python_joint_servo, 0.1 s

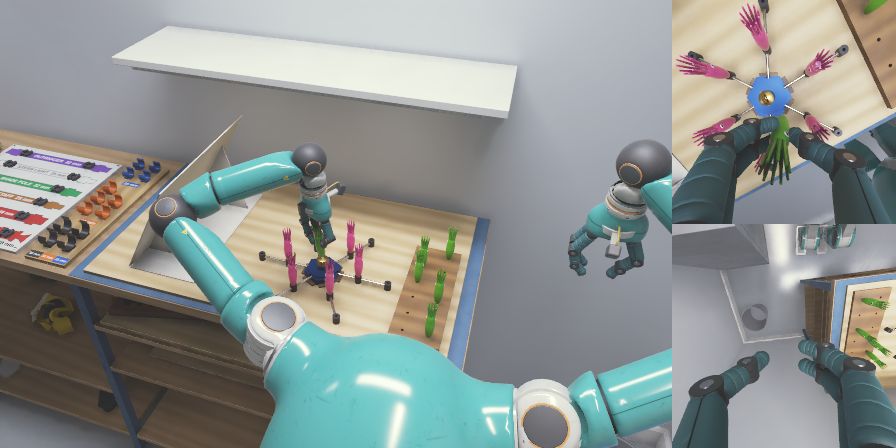R joints 167 92 -85 110 128 -114 -30, 359 -272 329, 16 1 -99, 0 100 1, 31, tips 0 -25 145, 12 24 147, -12 23 147. L joints 120 98 -65 119 -69 97 -69, 432 296 160, 12 -3 -99, -53 -85 -3, 9, tips 0 12 144, 12 -13 146, -12 -15 146. Torso joints 372. Base. Camera -486 -124 975, 74 30 -60, 38 -92 0
right.servo_j([2.906, 1.611, -1.491, 1.919, 2.239, -1.994, -0.527])
right.gripper.move(0.031)
right.move_thumb(0.000, -0.025, 0.145)
right.move_index(0.012, 0.024, 0.147)
right.move_middle(-0.012, 0.023, 0.147)
left.servo_j([2.095, 1.705, -1.137, 2.081, -1.201, 1.685, -1.211])
left.gripper.move(0.009)
left.move_thumb(0.000, 0.012, 0.144)
left.move_index(0.012, -0.013, 0.146)
left.move_middle(-0.012, -0.015, 0.146)
torso.move(0.372)
base.move(0.000, 0.000, 0.000)

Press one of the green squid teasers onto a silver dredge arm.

right.move_thumb(0.000, -0.024, 0.146)
left.servo_j([2.029, 1.860, -1.127, 2.040, -1.208, 1.671, -1.383])
left.gripper.move(0.000)
left.move_thumb(0.000, -0.023, 0.120)
left.move_index(0.012, 0.016, 0.129)
left.move_middle(-0.012, 0.015, 0.130)
